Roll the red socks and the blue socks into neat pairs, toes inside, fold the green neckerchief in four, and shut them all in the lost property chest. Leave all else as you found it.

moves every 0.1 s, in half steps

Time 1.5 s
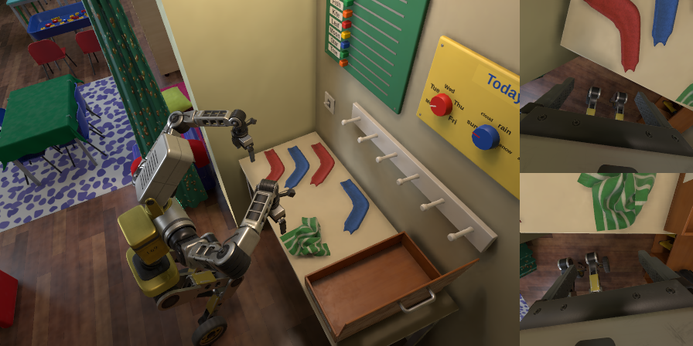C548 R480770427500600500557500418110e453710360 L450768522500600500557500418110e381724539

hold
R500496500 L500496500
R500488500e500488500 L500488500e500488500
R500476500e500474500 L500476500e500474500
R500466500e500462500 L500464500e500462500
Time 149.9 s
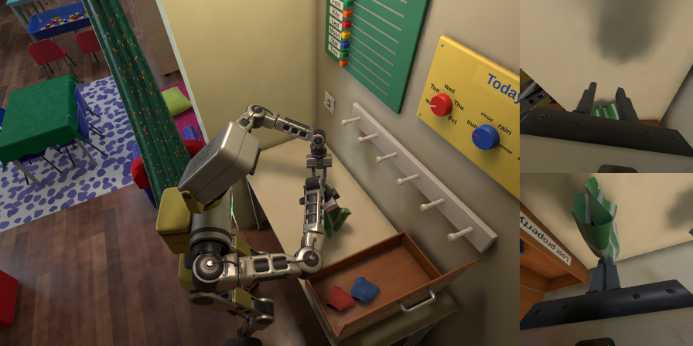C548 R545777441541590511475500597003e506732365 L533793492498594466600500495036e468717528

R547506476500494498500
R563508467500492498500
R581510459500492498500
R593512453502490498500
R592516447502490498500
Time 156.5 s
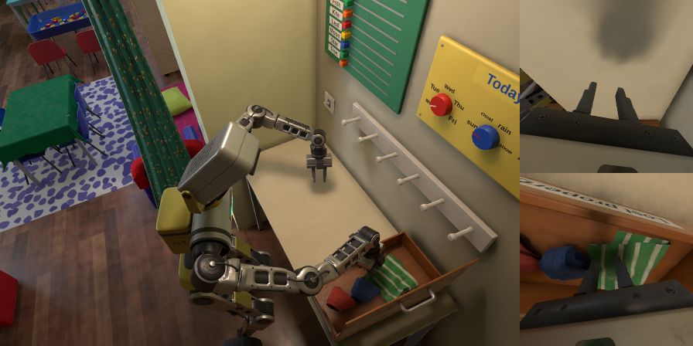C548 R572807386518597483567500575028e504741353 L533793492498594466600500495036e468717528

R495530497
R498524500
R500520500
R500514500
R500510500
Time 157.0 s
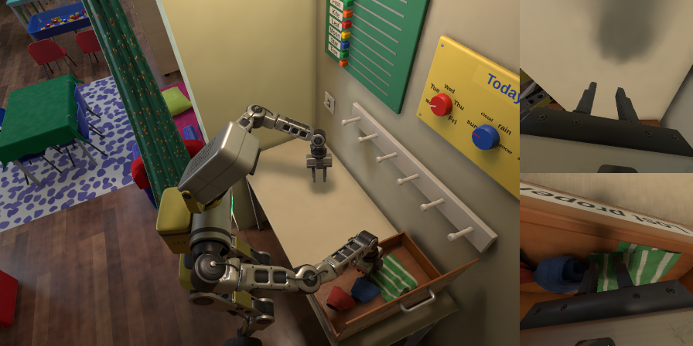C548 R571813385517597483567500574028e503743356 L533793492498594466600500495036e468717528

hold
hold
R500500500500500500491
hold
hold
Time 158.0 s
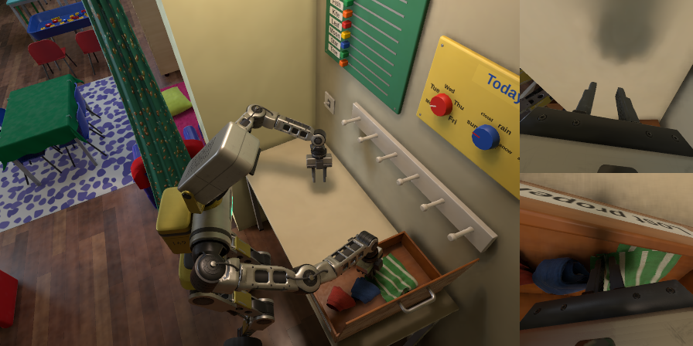C548 R571814385518597483567500574011e503743356 L533793492498594466600500495036e468717528

R500500500500500500495
hold
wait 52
R502494502500502498500
R503490503502504498500
R505482505502504498500
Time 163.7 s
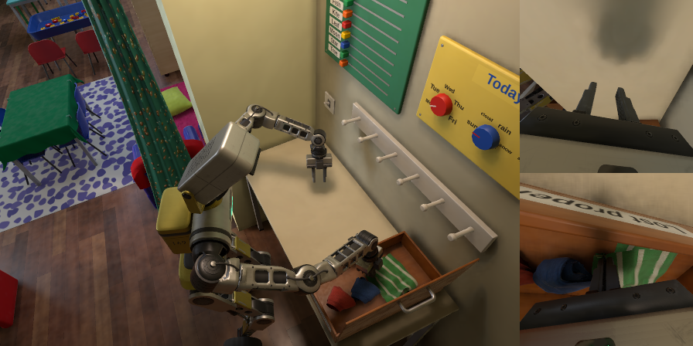C548 R572813386518597484568499573002e503742356 L533793492498594466600500495036e468717528

R506478508502506498500
R511478515503508497500
R514484520505512495500
R518492520506512493500
R520500521505512495500
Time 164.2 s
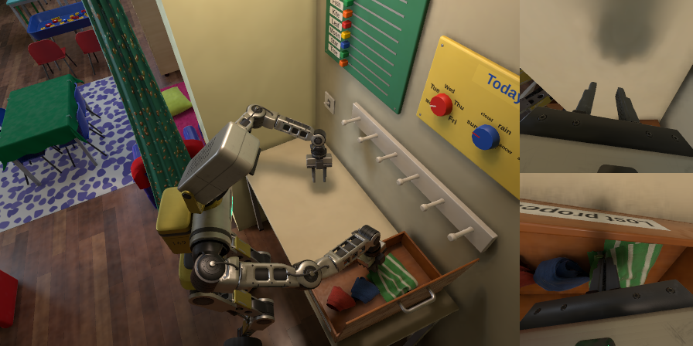C548 R575809389520597486574494567002e504740359 L533793492498594466600500495036e468717528

R516508518503510495500
R513514515503508497500
R508516508503506497500
R505510505
hold
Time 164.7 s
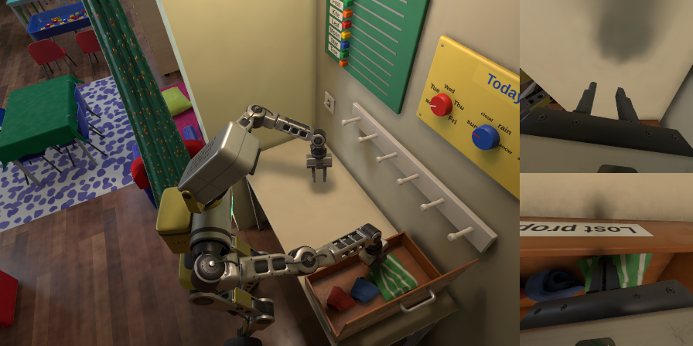C548 R578811393522597487578490562002e503738369 L533793492498594466600500495036e468717528

hold
hold
R499502504505500503500
R498504508509498504500
R495506511515496505500
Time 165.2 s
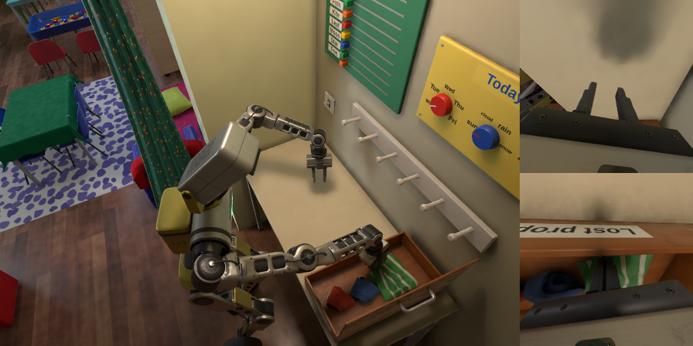C548 R577812393521597489578490561002e503737371 L533793492498594466600500495036e468717528

R494508509517496508500
R495510505511498505500
R497510503506498501500
R495510497
R493504496
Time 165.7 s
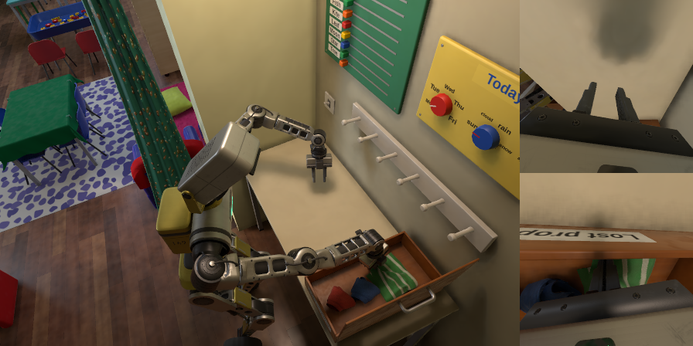C548 R576814395517598500577487562003e503739368 L533793492498594466600500495036e468717528

R490502491
R488500489
R487500487
R486500489
R488500489
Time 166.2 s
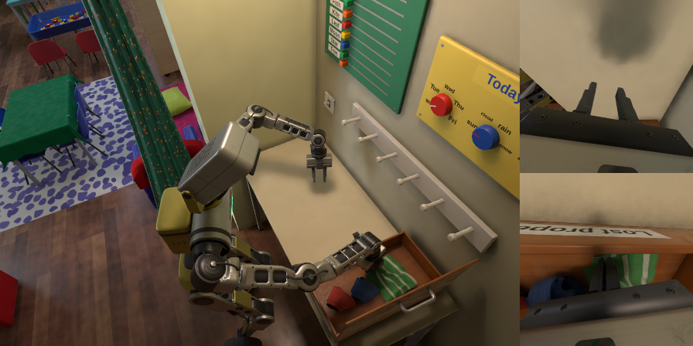C548 R573814392518598499577486562003e503743357 L533793492498594466600500495036e468717528

R490498491
R493496494
R495494497
hold
hold
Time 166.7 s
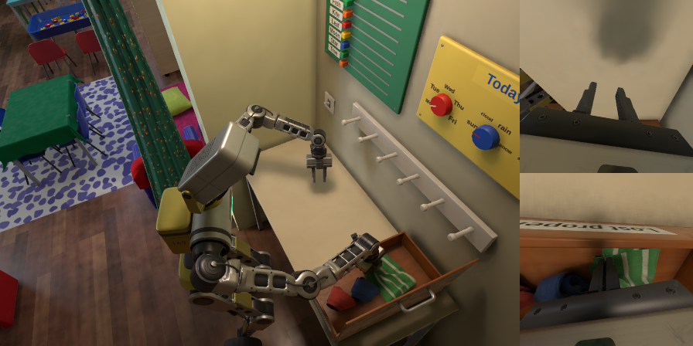C548 R571813391518598499577487562002e503744352 L533793492498594466600500495036e468717528

hold
hold
R500500500500500500508
R500498500
hold
hold
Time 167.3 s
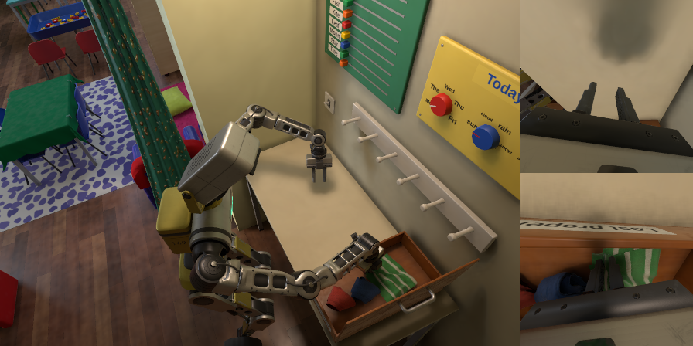C548 R571813391518598499577487562010e503744352 L533793492498594466600500495036e468717528

R500498500500500500511
R500492500
R498482500
R496468499
R496452499500498500500e502494480
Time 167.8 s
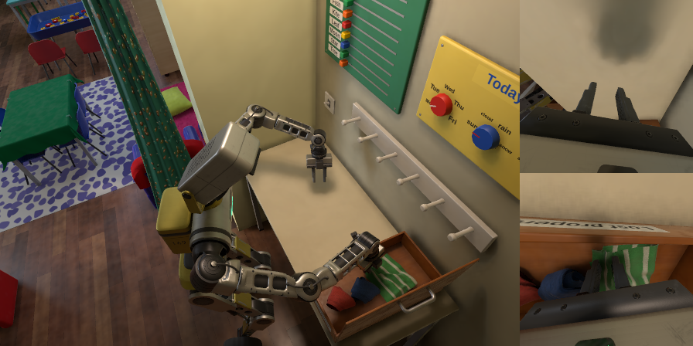C548 R571810391518598499577487562021e503743350 L533793492498594466600500495036e468717528

R505434497498490500500
R514420491497480497504
R530406484495468495500
R544398479493458494500
R549390474492452492500
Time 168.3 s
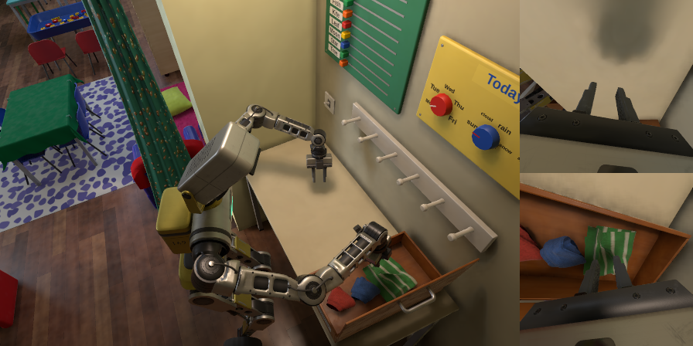C548 R577787388521598500561487579025e506734346 L533793492498594466600500495036e468717528

R545386473492450492500
R532384468492448492500
R516382467492448492503
R500380463492450492500
R488380460492450492500
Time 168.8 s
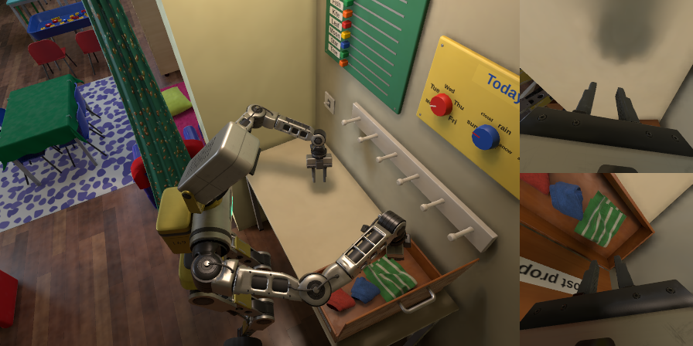C548 R584759380527596504522490597028e509718339 L533793492498594466600500495036e468717528

R485388456492452492500
R485398449494456492500
R490422436495462495500
R495448421495470495500
R498476407497478497500
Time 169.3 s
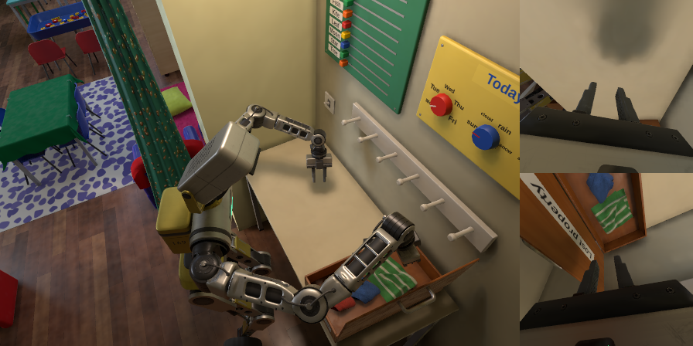C548 R580733366531595510482496598028e506709325 L533793492498594466600500495036e468717528

R503494398497482497500
R503504394497484497500
R505508398498486498500
R502512416498488498500
R502516439498492500500
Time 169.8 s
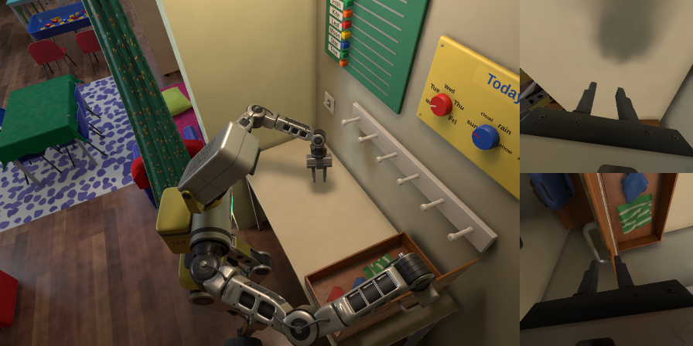C548 R581732338532594512466499594028e500709313 L533793491498594466600500495036e468717528

R502518466498496500500
R502514484
R501508496
hold
hold
R500500500
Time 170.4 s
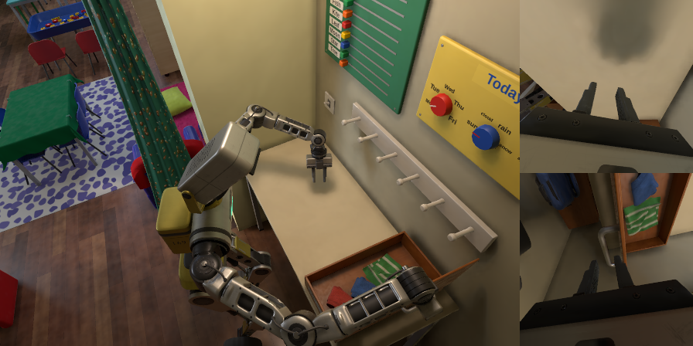C548 R581735333532594512464500593028e498710311 L533793492498594466600500495036e468717528

R500502500
R502510500
R508520502
R514536503
R517548506
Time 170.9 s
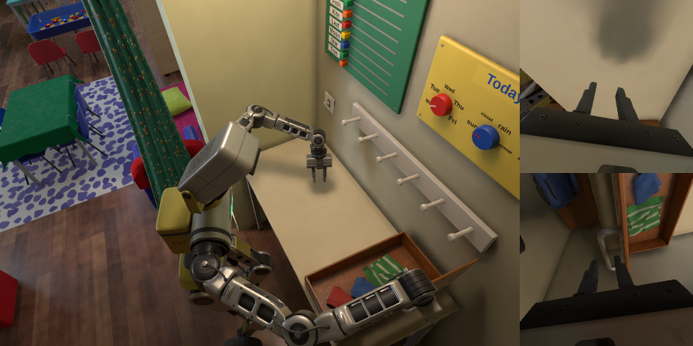C548 R583741333532594512464500593028e499712312 L533793492498594466600500495036e468717528

R517548506
R513540505500498500492
R510530502
R505518503500500500492
R503508503
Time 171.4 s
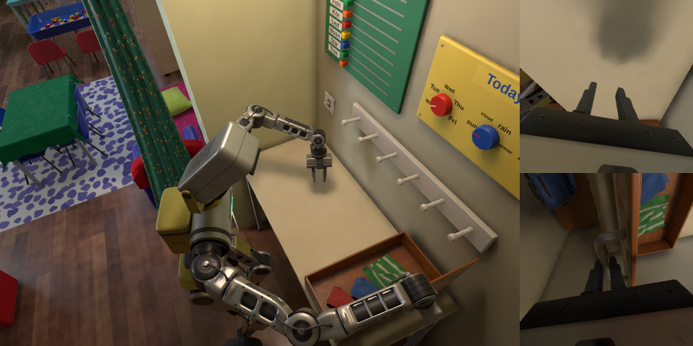C548 R586749334532594512463500593013e500715314 L533793492498594466600500495036e468717528

R502506498500500500495
hold
R500502498500500500495
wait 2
R499502506498498500500
R494498517496498499500
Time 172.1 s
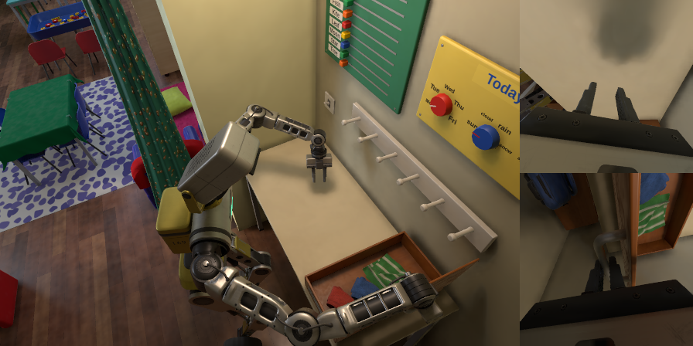C548 R586749335532594512464500593012e500715314 L533793492498594466600500495036e468717528

R484494542493498496500
R475492564491498496500e500512500
R470496579490498498500e503512507
R467502583490498498500e508508512
R466510585488498497500e510510519
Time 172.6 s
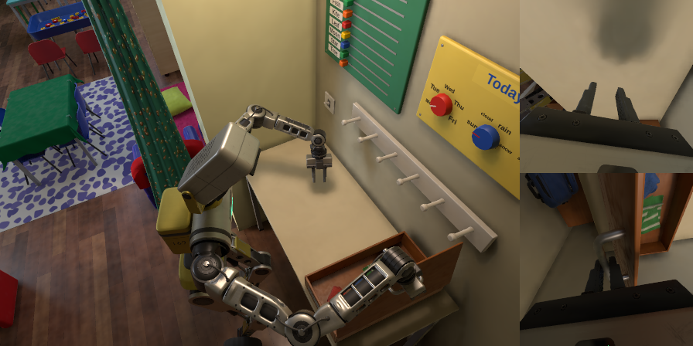C548 R581747347536593504465510593012e500717314 L533793491498594466600500495036e468718528

R466516585488498497500
R467524583488498497500
R469532581488498499500
R471538575486498499500
R471544573486498497500
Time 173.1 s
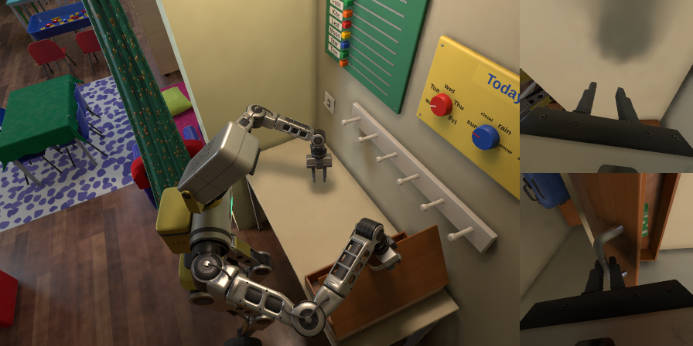C548 R572753370540591491466524591012e504721322 L533793492498594466600500495036e468717528

R472550568488498497500
R475556564488498497500
R477560556488498497500
R480566553488498497500
R482568545486498497500
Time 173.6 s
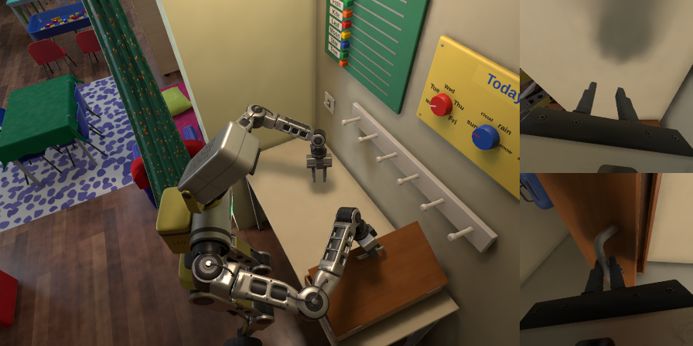C548 R566766384544588482467535588012e506727333 L533793492498594466600500495036e468717528

R485570540486498497500
R487564530490498498500
R491556523492498498500
R493544515494498499500
R495536511494498501500
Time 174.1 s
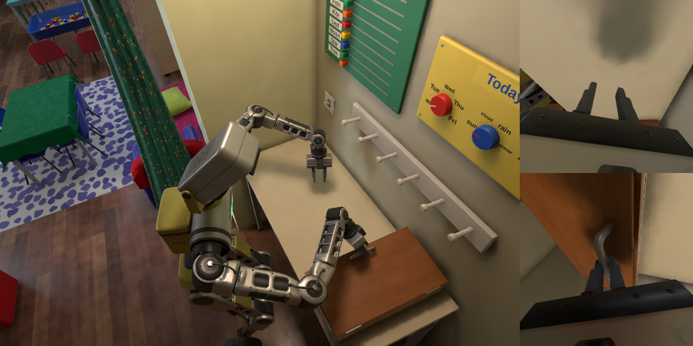C548 R563784393548583473468546583012e506734343 L533793492498594466600500495036e468717528

R496530507496500501500
R496528507498500500500
R497520505498500500500
R497512503
hold
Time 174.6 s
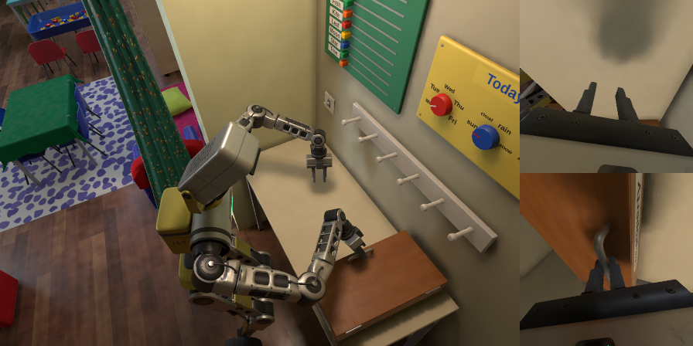C548 R563790394549582470469549582012e506736346 L533792491498594466600500495036e468717528

hold
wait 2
R498506502500498502510
R498506502500498502505
hold
hold
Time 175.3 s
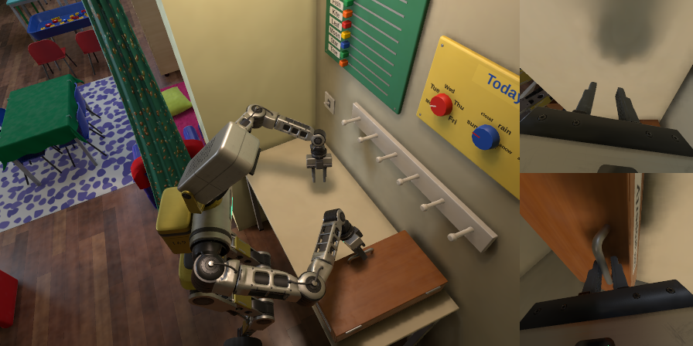C548 R562791395549582470468549581017e506737346 L533793492498594466600500495036e468717528

R500498502502500500513
R497494503
R493484505
R484468509
R474454515e512468501
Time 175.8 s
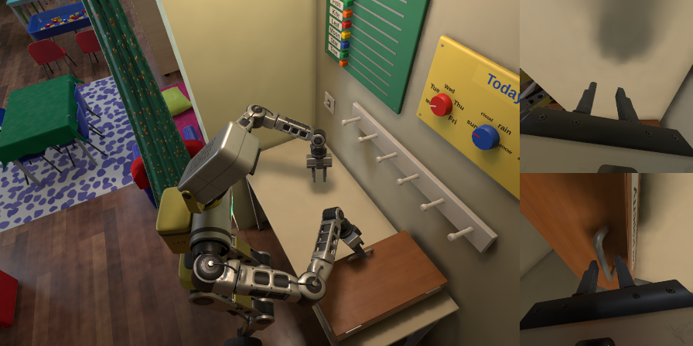C548 R560787396549582471468548581030e506736346 L533793492498594466600500495036e468717528

R464440514e515454497
R457432507e514446491
R454430496e511444480
R453434489e509442479
R462450487e506446483
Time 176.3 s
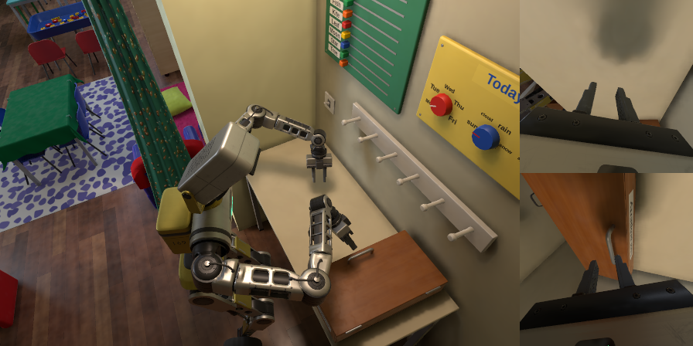C548 R549770397549582471468548581030e509722342 L533793492498594466600500495036e468717528

R476468490e503454486
R489484493e501476494
Re500490498
hold
hold
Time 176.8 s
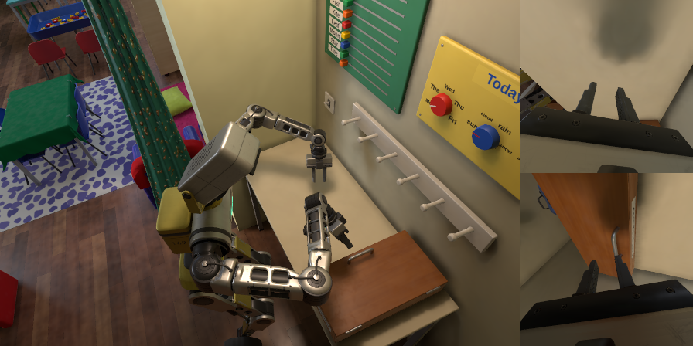C548 R546766395549582471468548581030e510715340 L533793492498594466600500495036e468717528

hold
hold
hold
hold
hold
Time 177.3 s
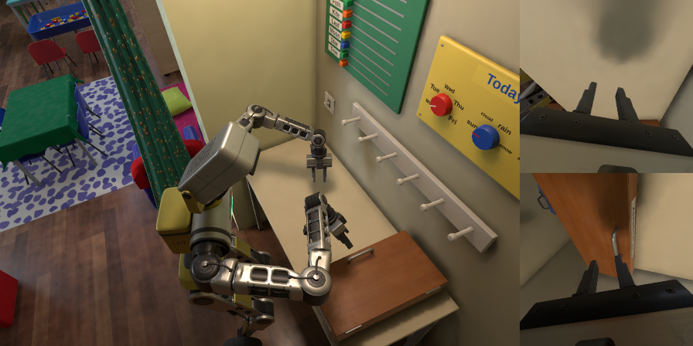C548 R546766395549582471468548581030e510715340 L533793492498594466600500495036e468717528

hold
hold
